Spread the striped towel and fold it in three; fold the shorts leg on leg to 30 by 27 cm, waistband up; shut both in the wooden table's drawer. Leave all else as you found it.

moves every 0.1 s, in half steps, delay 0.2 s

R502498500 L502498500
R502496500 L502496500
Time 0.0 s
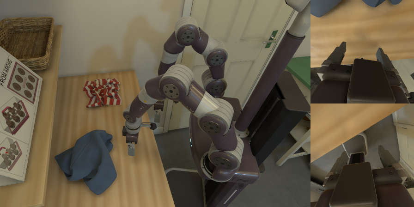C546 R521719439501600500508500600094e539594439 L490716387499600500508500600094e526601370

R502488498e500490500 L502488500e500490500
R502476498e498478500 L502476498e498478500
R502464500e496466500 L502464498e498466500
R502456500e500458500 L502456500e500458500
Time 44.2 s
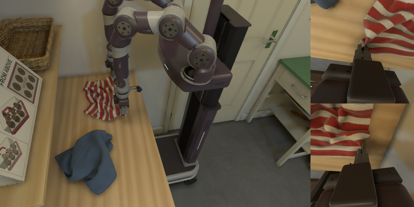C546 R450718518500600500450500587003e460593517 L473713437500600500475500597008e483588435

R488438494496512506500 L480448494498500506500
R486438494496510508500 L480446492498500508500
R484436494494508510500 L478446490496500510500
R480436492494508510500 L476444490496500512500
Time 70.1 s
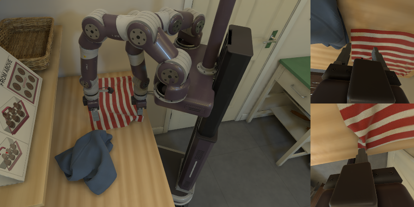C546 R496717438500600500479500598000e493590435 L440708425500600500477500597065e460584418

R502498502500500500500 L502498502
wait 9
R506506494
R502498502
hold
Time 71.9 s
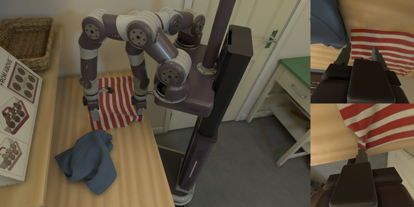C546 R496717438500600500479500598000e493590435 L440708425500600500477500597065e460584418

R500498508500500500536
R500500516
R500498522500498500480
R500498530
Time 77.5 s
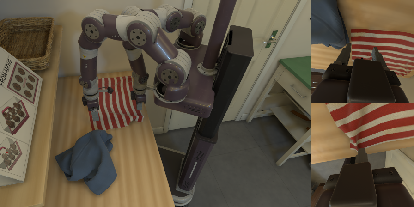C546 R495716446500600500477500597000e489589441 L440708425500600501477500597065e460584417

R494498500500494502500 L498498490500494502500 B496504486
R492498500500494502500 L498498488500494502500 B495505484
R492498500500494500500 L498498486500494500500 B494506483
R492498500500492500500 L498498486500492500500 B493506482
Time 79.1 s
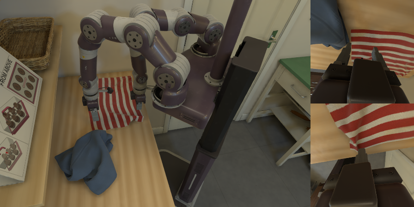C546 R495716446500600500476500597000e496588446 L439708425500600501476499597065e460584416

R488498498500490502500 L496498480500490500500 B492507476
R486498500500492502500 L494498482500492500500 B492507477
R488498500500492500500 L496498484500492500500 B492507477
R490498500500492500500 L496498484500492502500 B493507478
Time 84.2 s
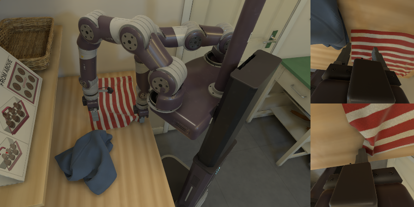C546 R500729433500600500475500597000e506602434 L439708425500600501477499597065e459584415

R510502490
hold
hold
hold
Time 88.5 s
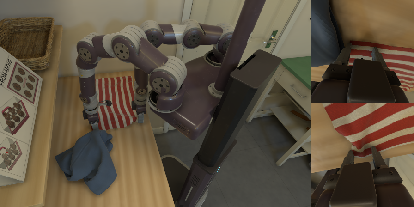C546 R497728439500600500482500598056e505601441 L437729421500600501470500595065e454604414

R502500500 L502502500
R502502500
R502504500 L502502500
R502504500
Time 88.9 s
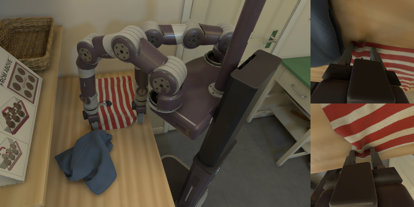C546 R497729439499600500482500598047e505602441 L437729422500600500470500595054e454604414

L502504500
hold
L502502500
hold
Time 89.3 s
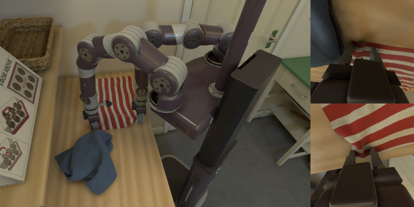C546 R497729439499600500482500598047e505602441 L437729422500600500470500595054e454604414

hold
hold
hold
R502502500 L502504500
hold
R502504500 L502502500
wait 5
R502502500 L502504500
hold
R502504500 L502502500
hold
hold
hold
L502504500
hold
L502502500
hold
hold
hold
R502502500 L502504500
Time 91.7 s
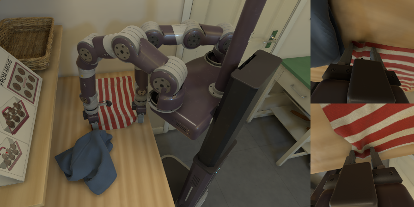C546 R497729439500600500482500598047e505602441 L437729422500600500470500595054e454604414

hold
R502504500 L502502500
hold
hold
hold
L502504500
hold
L502502500
hold
hold
L502504500
hold
L502502500
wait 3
R502504500500500500490 L502504500500500500490
hold
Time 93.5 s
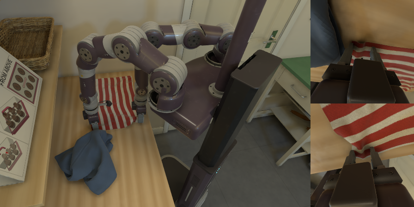C546 R497729439500600500482500598047e505602441 L437729422500600500470500595054e454604414

hold
L502502500500500500497
hold
hold
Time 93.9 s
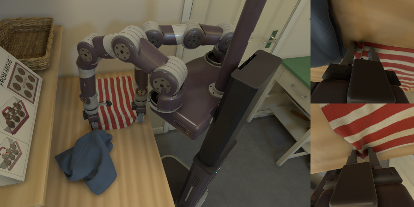C546 R497729439500600500482500598037e505602441 L437729422500600500470500595044e454604414

R504502500500500500490 L504504500500500500490
hold
R502504500 L504502500
hold
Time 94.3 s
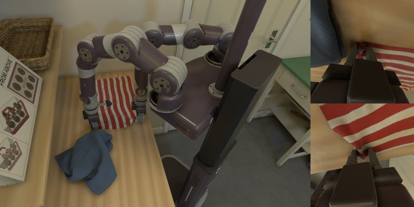C546 R497729439500600500482500598028e505602441 L437729422500600500470500595031e454604414

R502504500500500502490 L504502500500500500490
R502504500500500502490
R504504500500500500492 L502504500500500500490
hold
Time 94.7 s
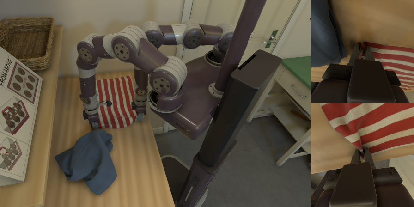C546 R497729439500600500482500598017e505602441 L437729422500600500470500595021e454604414

L502504500500500500497
hold
R504504500500500500495 L502502500500500500495
hold
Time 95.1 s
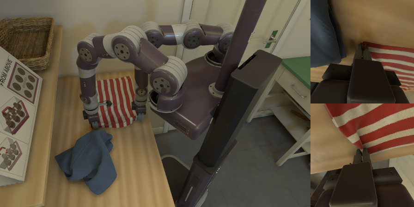C546 R497729439500600500482500598008e505602441 L437729422500600500470500595008e454604414

hold
L502504500
hold
hold
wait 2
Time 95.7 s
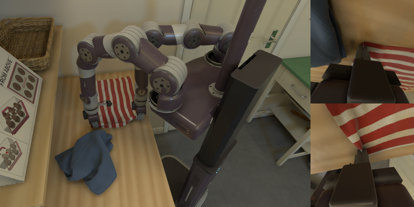C546 R497729439500600500482500598003e505602441 L437729422500600500470500595003e454604414

R504498502500498500500 L502496500
R504488502 L502488502
R502476504500496500500 L500478504500502500500
R502468506 L502470508
R502464510500496500500 L500464512498502500500
R500462514500496500500 L498462514498502500500
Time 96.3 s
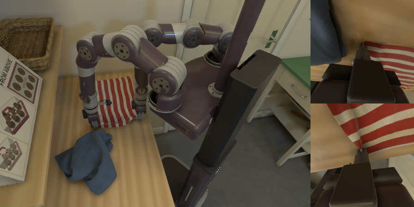C546 R496727440500600500481500598003e505600441 L437727422500600500470499595003e454602414

R498464518498496498500 L496464518
R496466520496496498500 L492466524500504500500
R494468526494496498500 L492468528
R494470532492496498500 L490468532
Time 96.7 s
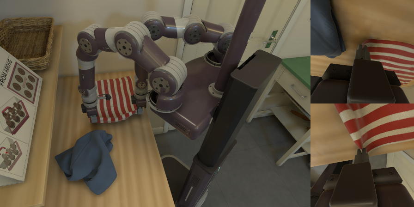C546 R496719442500600500478500598003e506592444 L436719425500600500471500596003e455595416

R494474536490496498500 L490472536500502500500
R494478538492496500500 L488476540500504500500
R494484538494498500500 L488484538
R494488538494498498500 L486490538
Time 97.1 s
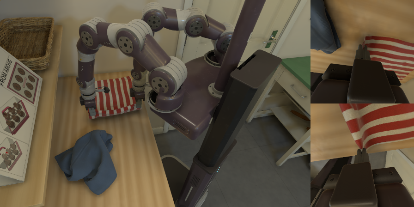C546 R494713449501600495476505597003e507587452 L434713432500600499473500596003e457591419

R492492538492500498500 L486492538
R492494540492500498500 L488494540502502500500
R492496540492500498500 L486494542
R492496540492500498500 L488496542
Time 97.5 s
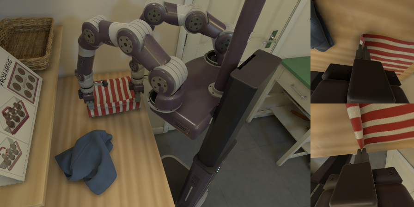C546 R492711457502599490475510596003e508586461 L431711440500600499474501597003e458592423

R492498540492500496500 L488496540500500500500
R492502538492500498500 L488500538
R492508538492500498500 L488506538
R492512538492500498500 L488512538
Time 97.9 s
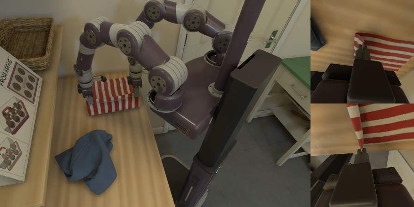C546 R489710465505599483475517595003e509587470 L427710449500600500475500597003e459595426

R492516538492500498500 L490518536
R492520536492500498500 L490520534
R494524534492500498500 L490522532
R494524532494500500500 L490522530
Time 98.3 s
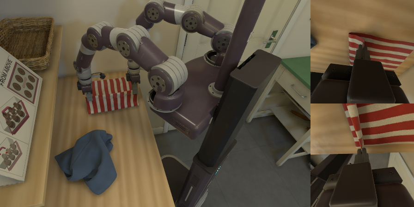C546 R487713473506597477475523594003e510592478 L425713457501600499475501597003e459601430

R494524530494500500500 L490524528
R494526526492500498500 L492526526
R496528522492500498500 L494526522
R498526518 L494524518
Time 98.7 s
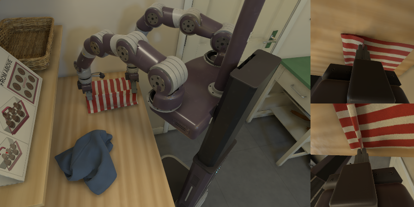C546 R485718480507596472475529593003e511601484 L422718464501600499475501597003e460611433

R500520512496500500500e516542508 L496518512
R500514508 L498514506
L500506502
hold
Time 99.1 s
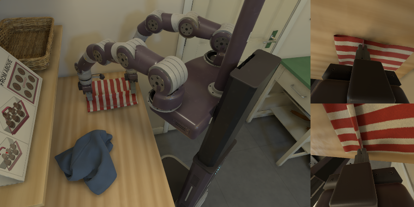C546 R484724484509594467476534591003e512610487 L421724468501600500475501597003e461620434

hold
hold
R504498500502500500510 L500496502500500502510
R504498502504500500519 L500496504500500502519
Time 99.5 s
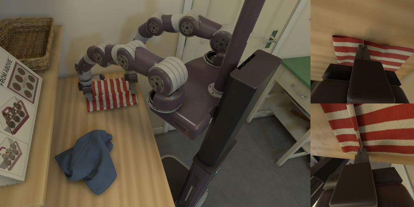C546 R483725485508594467476534591003e513612488 L421725468500600500475500597003e461622434

R500496504506500502500 L502498506
R500496506510500502520 L500496510500500500520
R500496510512500502500 L500496512
R498494512514502504512 L500496512500500500512
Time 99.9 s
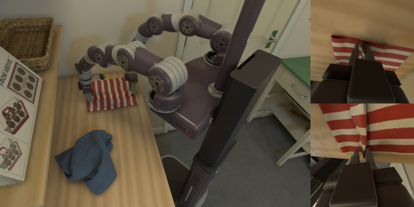C546 R483724486508595470476531592036e513611487 L420725470500600500475500597036e461623434

R498494514514502504500 L498494514502500502500
R498494514514500504507 L498492516504500502507
R498494516514500504500 L498494516506500502500
R498492518512500502503 L498494516506500502503
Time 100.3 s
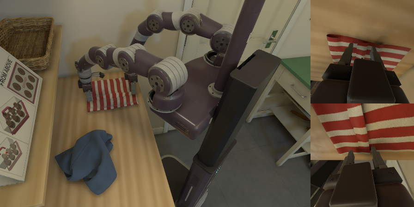C546 R483724489505598480476521595061e513608486 L419724473499600500475499597061e462626435

R498490516512500502500 L498488514506500502500
R496486514512500504500 L502484508508500502500
R500478508512500504500 L504476502510500504500
R500466506512500504500 L506466500510500504500
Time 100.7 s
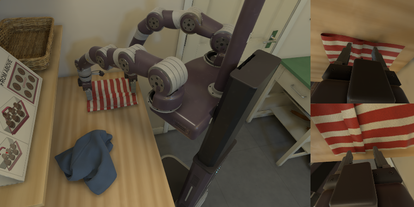C546 R482722492503599489475512596064e512605485 L419723476499600505475495597064e462627435

R500462504510500502500 L508458500508500502500
R500462504508500502500 L508458500506500502500
R502470502506500500500 L506466500504500500500
R502478502504500500500 L504474500502500500500
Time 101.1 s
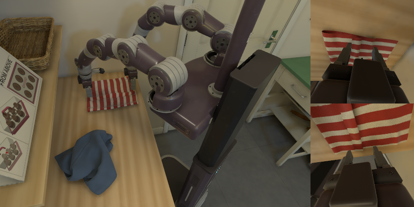C546 R481716494501600496475504597064e512598483 L419716477496599511475488596064e461615435

R502488500 L504486500
R502494500502500500500
hold
hold
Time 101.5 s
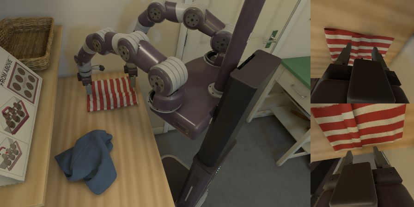C546 R481712494501600499475501597064e513593482 L420712477496599513475486596064e461608435

R502504494502500502500
R504512490504500502503
R506522486508500502500
R506528484512500504503
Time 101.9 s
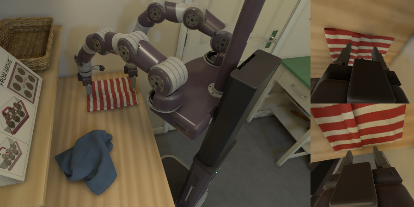C546 R481713493500600501475500597064e513593481 L420712477496599513475487596064e461609435

R506530484516500506500
R504530486516500506500
R504530490510500504500
R504530496
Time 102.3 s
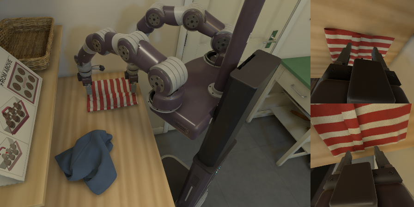C546 R482719491498599510475490596070e511597477 L420712477496599513475487596064e461609435

R502526500
R502520502
R502510500
R502502502
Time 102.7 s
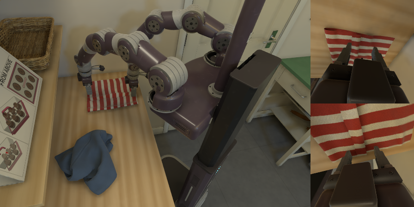C546 R482725490497599513475487596070e511603475 L420712477496599513475487596064e461609435

R502500504
R502500508
R500498512502500500500
R498498514
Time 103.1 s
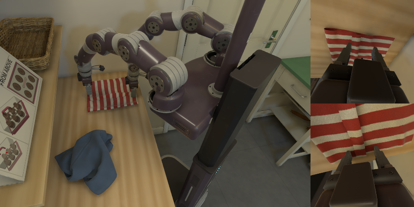C546 R482727491497599513475487596070e511605475 L420712477496599513475487596064e461609435

R498498514
R498498514
R500498510
R500496510
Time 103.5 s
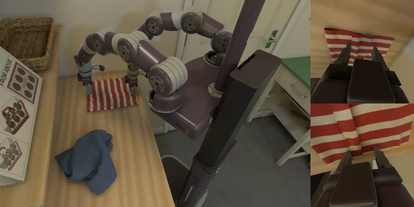C546 R481727494497599514475486596070e511606477 L420712477496599513475487596064e461609435

R500494510
R500492508
R500490508
R500490508
